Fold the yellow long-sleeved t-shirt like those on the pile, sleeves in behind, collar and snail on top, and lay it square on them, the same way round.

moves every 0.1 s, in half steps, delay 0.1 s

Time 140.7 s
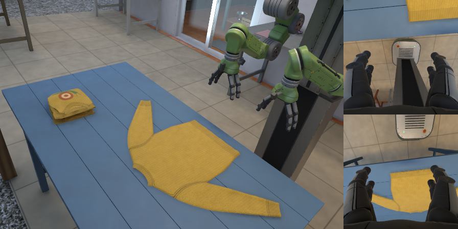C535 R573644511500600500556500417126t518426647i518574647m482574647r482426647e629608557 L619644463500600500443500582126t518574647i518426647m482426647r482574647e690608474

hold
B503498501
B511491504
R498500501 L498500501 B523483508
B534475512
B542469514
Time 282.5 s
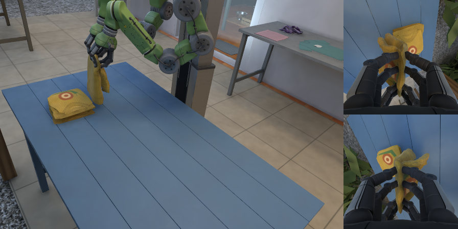C535 R412634553471593479585535538004t518488644i518508643m482509643r482488645e470620615 L423633529465593493415465461007t519513645i518490643m482491643r482511645e504624533

B514470489
B511478491
B508485494
B504492497
hold
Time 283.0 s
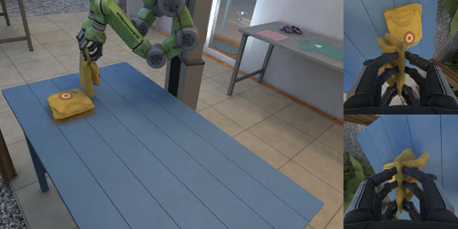C535 R402634564471593479586535536004t518488644i518508643m482509643r482489645e461620624 L412634539465593494414465464007t520513645i518490643m482491643r482511645e493624541

hold
hold
hold
hold
hold
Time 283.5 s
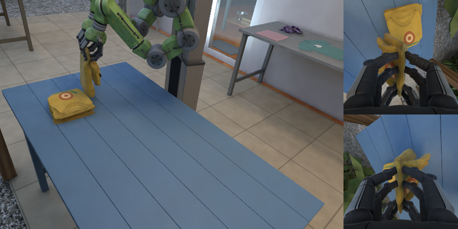C535 R402633563470593480586535536004t518488644i518508643m482509643r482489645e461620624 L412633539464593494414465464007t520513645i518490643m482491643r482511645e493624541

hold
hold
hold
hold
hold
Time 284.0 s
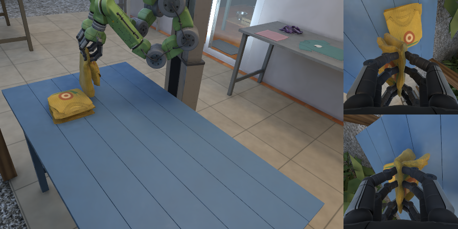C535 R402633563470593480586535536004t518488644i518508643m482509643r482489645e461620624 L412633539464593494414465464007t520513645i518490643m482491643r482511645e493624541

hold
hold
hold
hold
hold
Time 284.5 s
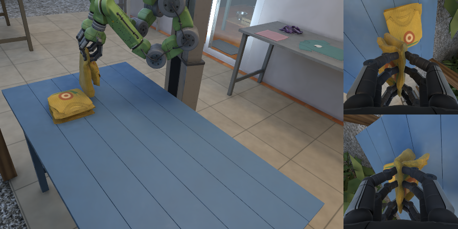C535 R402633563470593480586535536004t518488644i518508643m482509643r482489645e461620624 L412634539464593494414465464007t520513645i518490643m482491643r482511645e493624541

hold
hold
hold
hold
hold
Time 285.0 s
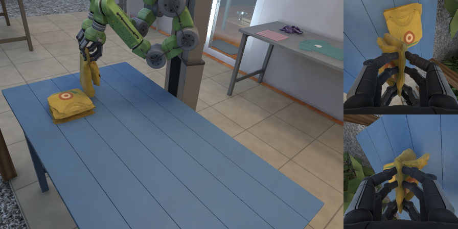C535 R402633563470593480586535536004t518488644i518508643m482509643r482489645e461620624 L412634539464593494414465464007t520513645i518490643m482491643r482511645e493624541

hold
hold
hold
hold
hold
hold
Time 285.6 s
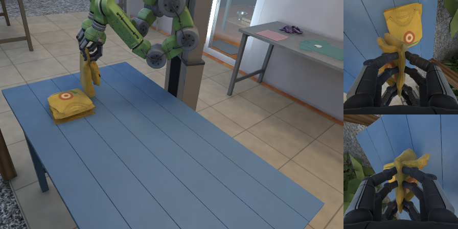C535 R402633563470593480586535536004t518488644i518508643m482509643r482489645e461620624 L412633539464593494414465464007t520513645i518490643m482491643r482511645e493624541

hold
hold
hold
hold
hold
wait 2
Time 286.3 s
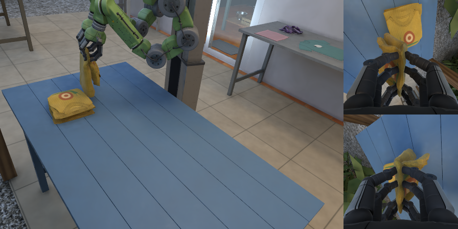C535 R402633563470593480586535536004t518488644i518508643m482509643r482489645e461620624 L412634539464593494414465464007t520513645i518490643m482491643r482511645e493624541

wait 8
R502498499500504500500 L501498497500504500500
R502498495498506501500 L500498494498508501500
R504498492497506499500 L499498492498508501500
R504498492499506498500 L498498490500506500500e503492497
R505496492501508497500 L498496488500508500500
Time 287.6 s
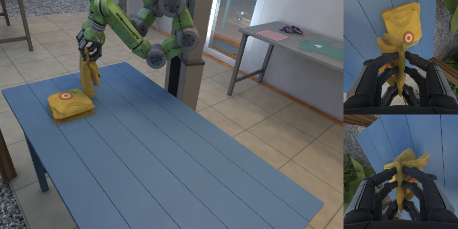C535 R402633562470593480588535533004t518488644i518508643m482509643r482489645e461620623 L411633538464593495412465468007t520513645i518490643m482491643r482511645e493624541

R505496490499510498500 L497496486500508500500
R506498487499510496500 L497498486500510500500
R504498488499510496500 L496496484500510500500
R503496486499510496500 L496496482500512500500
R505496485500510496500 L496496482500512500500
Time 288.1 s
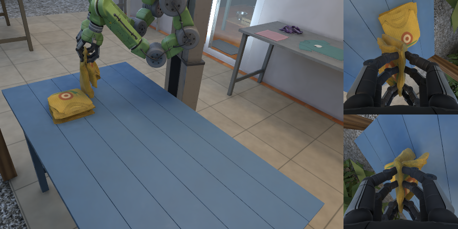C535 R403633558472594483592532524004t518488644i518508643m482509643r482489644e459618620 L410633533465594499409465476007t520513645i518490643m482491643r482511645e492622539

R507496485500512496500 L496496482500512500500
R506496483498512494500 L495496481500512500500
R506496483498514494500 L494498479499514498500
R508496480498514494500 L494496479499514498500
R508498480499514496500 L494496479499514498500
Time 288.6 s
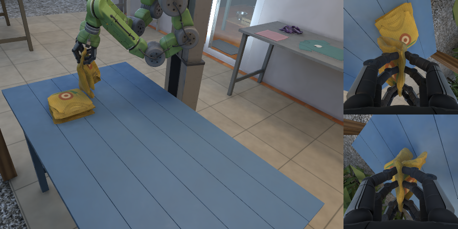C535 R404632553475596485595527513004t518488644i518508643m482509644r482489644e456615615 L408632528466594503407467487007t520513645i518490643m482491643r482511645e489620537

R508498480498514494500 L495498476500516500500
R507496478498514494500 L495496476500516500500
R507496478496516495500 L494496477499516498500
R509496478496516495500 L494498477499516498500
R508498476498516494500 L494498477499516498500
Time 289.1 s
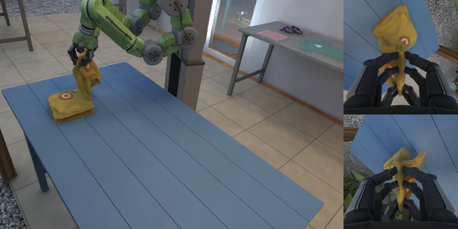C535 R406632547477597487597523500004t518489644i518508644m482509644r482489644e454614610 L406632521468595508405468500007t520513645i518490643m482491643r482511645e486617535

R508496476498516494500 L493496475499516498500
R508496476495516493500 L491496476500518500500
R508498476495516493500 L494498477500518500500
R508498476496518495500 L494498477497518499500
R508498476496518495500 L494498477497518499500
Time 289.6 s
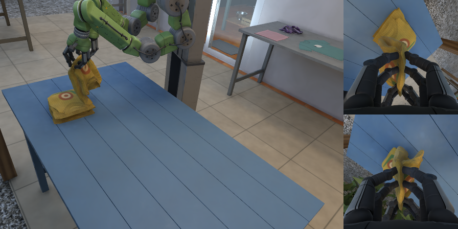C535 R408632540481597488597517484004t518489644i518508644m482509644r482489644e452612604 L404632515472595513406470515006t520513645i518490643m482492643r482512645e482613531

R509498473495516493500 L495498476499516498500r500462475
R509498473495516493500 L494498477499516498500
R509500473494518496500 L494498477499518498500
R507500474494518496500t501525486 L494500477499518498500
R508500476494518496500 L494498477498518501500r500462474
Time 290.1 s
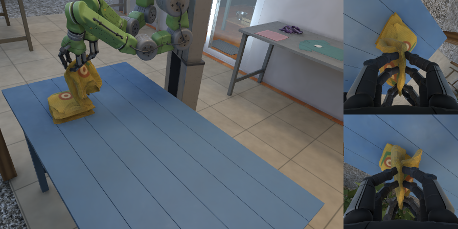C535 R410632532484598487594511469003t518489644i518508644m482509644r482489644e450612598 L402632508476596517409472530006t520513645i518491643m482492643r482512645e478609527

R508498476494518496500 L494500479498518501500
R510500475494516496500m500464476 L495500481499516498500
R510500475493516494500r500536476 L495498481499516498500
R509500473494516496500i500465477 L495500481497518499500i500534478
R510500475494516496500 L497502480497518499500m500532479
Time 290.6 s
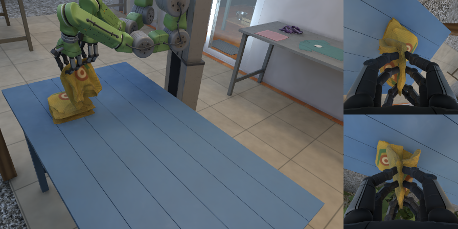C535 R412633525486598485589506454004t518489644i518508644m482509644r482490644e449613593 L400633502480596519414473544006t520513645i518491643m482492643r482512646e475604524

R510500475494516496500 L497500480499516498500
R509500478494516496500i500465476 L498500482499514498500
R509500478494516496500 L496500484498514501500
R507500478494514496500 L497500486498516501500
R508500480495514498500 L497500486499516498500
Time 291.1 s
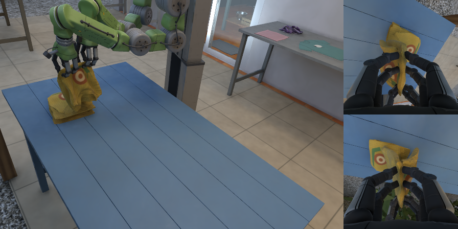C535 R414633518488598483582500442004t519489644i518508644m482509644r482490644e448614588 L399633497483596521421474556006t520513645i518491643m482492643r482512646e471601520

R508502480495514498500 L497502486499514498500
R506502481495514498500 L497502486497512499500
R506500483495512498500 L498500488497512499500t498472484
R509500484493512498500 L498500490498512501500e490480491
R507500485493512498500 L498500490498512501500
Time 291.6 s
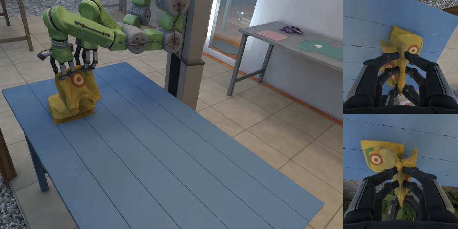C535 R416634512487597480574496433004t518489644i518508644m482509644r482490644e448616584 L398634492487597522428476565006t519513645i518491643m482492643r482512646e469597518

R505500485496510500500 L499500492499512498500t499472484
R506498487497510499500 L499498492499510498500
R507500489497510499500 L500500494498510501500
R507500489496508500500 L500500494498508501500
R505500492496506500500 L500500496500508500500
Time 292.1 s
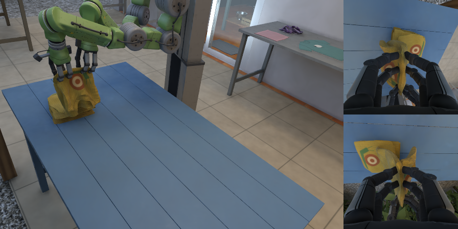C535 R417635507487597479568493427003t518489644i518508644m482509644r482490644e448617581 L398635490490597522433477571005t519512645i518491643m482492643r482512646e467594516

R504500494497506499500 L501500497500506500500
R505498496497506499500 L501500497497506499500i500534478
R504498499
L501498502500502500500
hold
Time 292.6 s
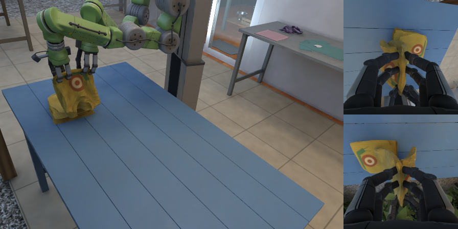C535 R417635506487597478565492425003t518489644i518508644m482509644r482490644e448618580 L398635489491597522436477573005t519512645i518491643m482492643r482512646e466593516

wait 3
R500498506 L501498504
L502496506
hold
L501498504
hold
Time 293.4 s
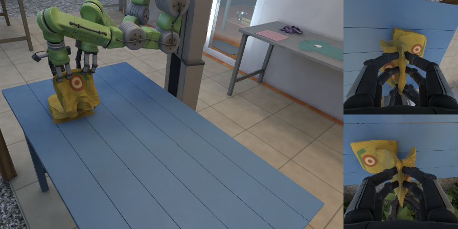C535 R417635506487597478565492425003t518489644i518508644m482509644r482490644e448618580 L398635489491597522436477573005t519512645i518491643m482492643r482512646e467593516

hold
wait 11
R501496504 L501496502
R501484504e499488498 L501486502e497488499
R503468503e499472498 L501470504e497472499
R503456503e499458498 L501456504e497460499
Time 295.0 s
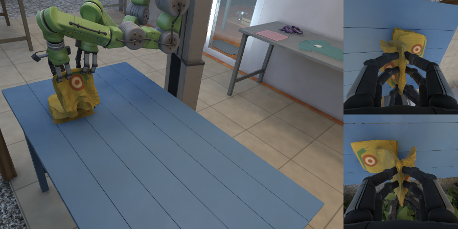C535 R417633506487597478565492425003t518489644i518508644m482509644r482490644e448615580 L398633489491597522436477573005t519512645i518491643m482492643r482512646e466591516

R504456505e500456500 L503456503e497456499
R502464506e498464501 L503464503e497464499
R501480504e498480501 L501480504e497480499
L501494502
hold
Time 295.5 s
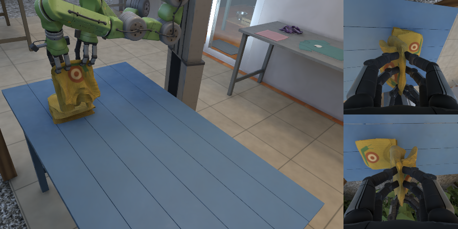C535 R417625506487597478565492425003t518489644i518508644m482509644r482490644e448608580 L398625489491597522436477573005t519512645i518491643m482492643r482512646e466583516

hold
hold
hold
hold
hold
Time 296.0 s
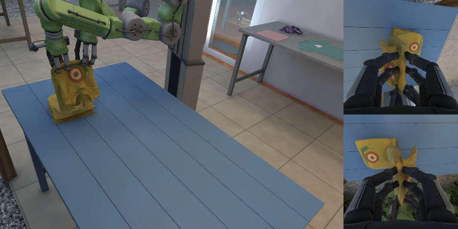C535 R417625506487597478565492425003t518489644i518508644m482509644r482490644e448608580 L398625489491597522436477573005t519512645i518491643m482492643r482512646e467584516

hold
hold
hold
hold
hold
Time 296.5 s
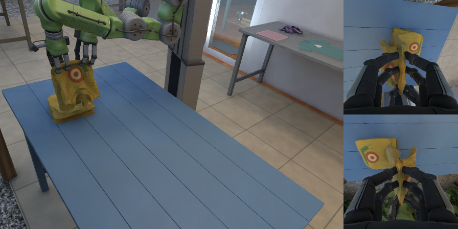C535 R417625506487597478565492425003t518489644i518508644m482509644r482490644e448608580 L398625489491597522436477573005t519512645i518491643m482492643r482512646e466584516

hold
hold
hold
hold
hold
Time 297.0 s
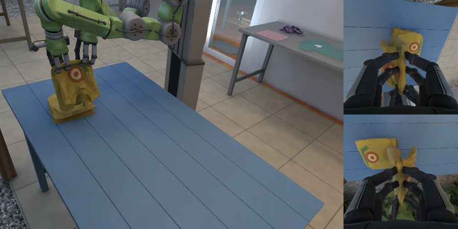C535 R417625506487597478565492425003t518489644i518508644m482509644r482490644e448608580 L398625489491597522436477573005t519512645i518491643m482492643r482512646e466584516

hold
hold
hold
hold
hold
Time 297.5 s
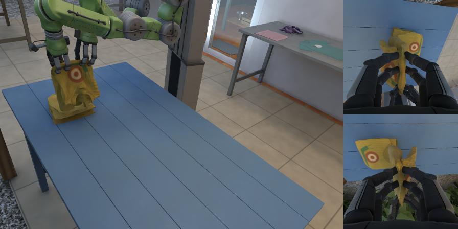C535 R417625506487597478565492425003t518489644i518508644m482509644r482490644e448608580 L398625489491597522436477573005t519512645i518491643m482492643r482512646e466583516

hold
hold
hold
hold
hold
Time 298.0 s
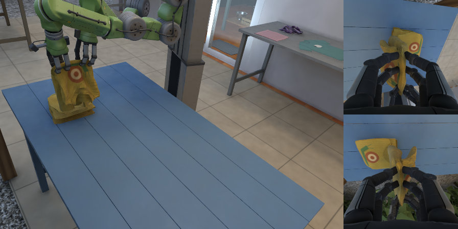C535 R417625506487597478565492425003t518489644i518508644m482509644r482490644e448608580 L398625489491597522436477573005t519512645i518491643m482492643r482512646e466583516

hold
hold
hold
hold
hold
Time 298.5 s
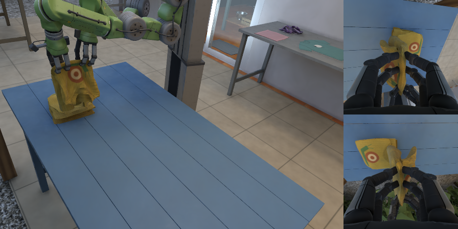C535 R417625506487597478565492425003t518489644i518508644m482509644r482490644e448608580 L398625489491597522436477573005t519512645i518491643m482492643r482512646e466583516

hold
hold
hold
hold
hold
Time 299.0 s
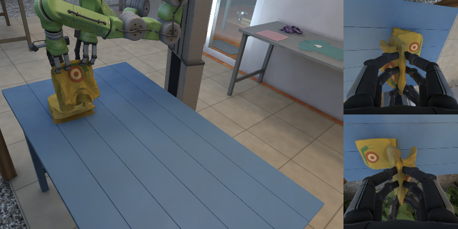C535 R417625506487597478565492425003t518489644i518508644m482509644r482490644e448608580 L398625489491597522436477573005t519512645i518491643m482492643r482512646e466583516

hold
hold
hold
R504500500498502501500 L504500500
R509504497496502501500 L506502498501502502500
R511506494496502500500 L509504495
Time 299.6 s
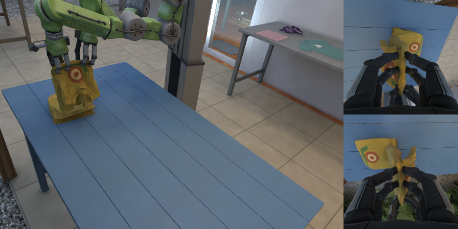C535 R418626505486596477565491425003t518489644i518508644m482509644r482490644e449609580 L398626488491597523436477574005t519512645i518491643m482492643r482512646e467584515

R511506494496500500500 L508506493503500501500
R509508495496500500500 L508508493503500501500
R509508495 L508510493
R509510497496500500500 L509510495501502502500
R509510497 L509512495
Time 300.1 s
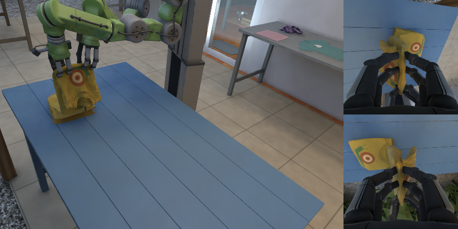C535 R420628503487596474565488425003t518489644i518508644m482509644r482490644e450611581 L400628486490596524437475573005t519512645i518491643m482492643r482512646e468586514

R509514497 L509514495
R509516495497502499500 L509516495500500500500
R508520497 L508518497
R506518498497500499500 L506518498
R503516501 L502516499
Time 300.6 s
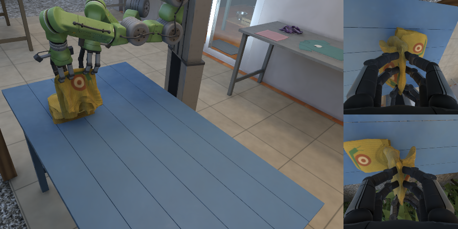C535 R422633501487595472565487425003t518489644i518508644m482509644r482490644e451613582 L402633484489596525437474573005t519512645i518491643m482492643r482512646e470589514

R500516506 L500516504
R495514515 L494514513497500499500
R488510519503500501500 L488510519
R487506522 L485506523497502499500
R487504522502500499500 L485504523497502499500
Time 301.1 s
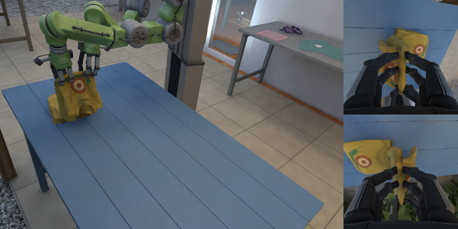C535 R419637504487595473565488425003t518489644i518508644m482509644r482490644e450615584 L400637487490597524437476573005t519512645i518491643m482492643r482512646e468591515

R485502523502502499500 L487502522497500499500
R485500523 L487500522497500499500
R487500522503500501500 L485498523
R487500522 L483498523
R485500523502500499500 L483500523497500499500
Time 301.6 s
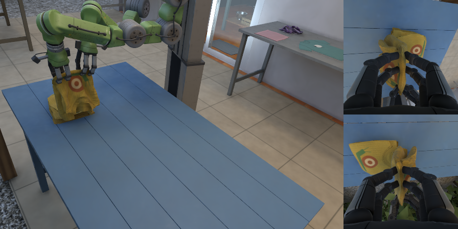C535 R415638509487596475565489425003t518489644i518508644m482509644r482490644e449616587 L395638492491597522436478574005t519512645i518491643m482492643r482512646e466592517

R485500523 L485500523
R485500523502500499500 L485500523
R485502523 L486500520499502498500
R487504522 L487502522
R487504522499500498500 L487504522497500499500
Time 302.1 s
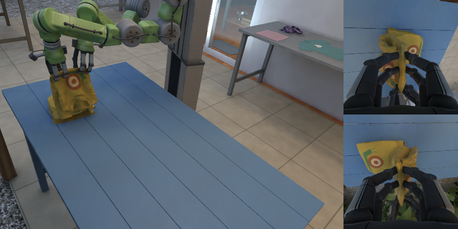C535 R411639514488596476565490425003t518489644i518508644m482509644r482490644e447617589 L391639497493598521436480574005t519512645i518491643m482492643r482512646e463592519

R487504522 L486504520
R487504522499502498500 L485504523497500499500
R487506522 L486506520
R486506520499500498500 L488506519497502499500
R489506517 L488508519
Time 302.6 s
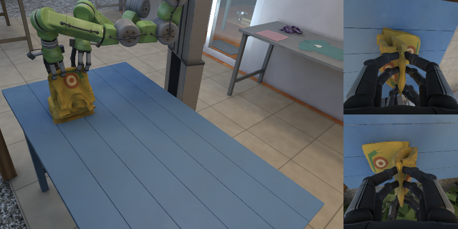C535 R407640519489596476565488425003t518489644i518508644m482509644r482490644e446618592 L387640501494598519435482574005t519512645i518491643m482492643r482512646e461592520

R489506517499500498500 L487506517497500499500
R490508519 L489506517
R492508518501500497500 L491506516
R491508516 L492508514499502498500
R490508514 L492508514
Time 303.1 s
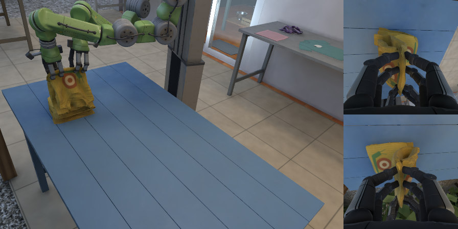C535 R403643523492597476565487425003t518489644i518508644m482509644r482490644e445620595 L384643506495598518435484575005t519512645i518491643m482492643r482512646e458593522

R492508514499502498500 L492508514497500499500
R494508513 L492508514
R494508513499500498500 L493508511497500499500
R493508511 L493506511
R495508510 L495506510
